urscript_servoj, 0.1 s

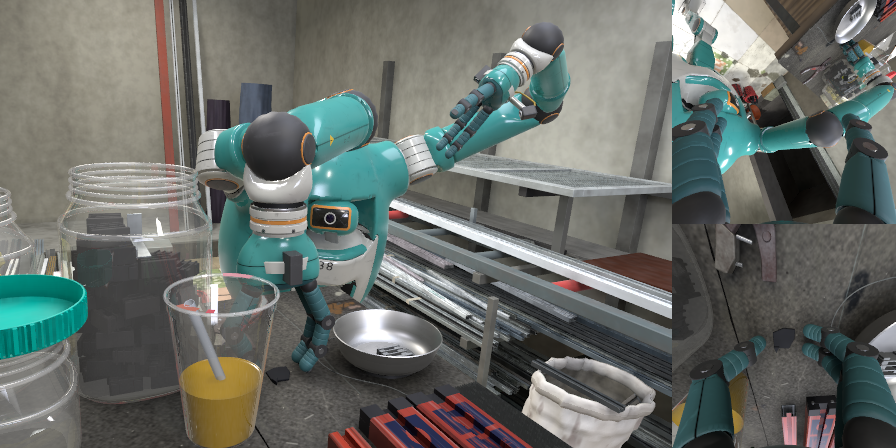R joints 134 4 124 78 72 84 41, 575 -325 19, 3 3 -100, 0 100 3, 40, tips 0 -29 145, 12 29 147, -12 28 147. L joints 138 85 -82 109 -25 70 10, 360 81 267, -9 -72 -69, 71 -53 46, 126, tips 0 75 145, 12 -74 147, -12 -74 147. Torso joints 438. Camera 1052 -537 300, -84 48 -23, 48 87 6
servoj([2.3319, 0.0754, 2.1567, 1.3599, 1.2519, 1.4581, 0.7120]) # right
rq_move(173) # right
set_thumb([0.000, -0.029, 0.145]) # right
set_index([0.012, 0.029, 0.147]) # right
set_middle([-0.012, 0.028, 0.147]) # right
servoj([2.4154, 1.4915, -1.4307, 1.9110, -0.4448, 1.2150, 0.1762]) # left
rq_move(0) # left
set_thumb([0.000, 0.075, 0.145]) # left
set_index([0.012, -0.074, 0.147]) # left
set_middle([-0.012, -0.074, 0.147]) # left
set_torso([0.438])

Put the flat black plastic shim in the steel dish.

servoj([2.3246, 0.0720, 2.1608, 1.3698, 1.2593, 1.4476, 0.7048]) # right
